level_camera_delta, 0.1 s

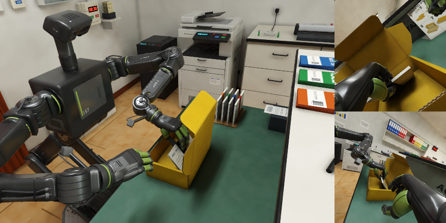R -122 504 510, 13 85 51, 75 -42 51, 47, tips 15 16 124, 21 78 126, 4 78 125, -13 78 122, -27 81 109. L 21 582 697, 40 88 -26, -74 47 48, 8, tips 16 -37 123, 22 -61 125, 4 -60 124, -12 -58 122, -27 -59 109. Base. Camera 1460, -2 52 85, 100 5 0

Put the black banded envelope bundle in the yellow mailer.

R500500500500500500501t500500500i500501500m500500500r500500500l500500500 L496513501505500507516t499510501i500494501m500494501r500491500l499489500 B500500500
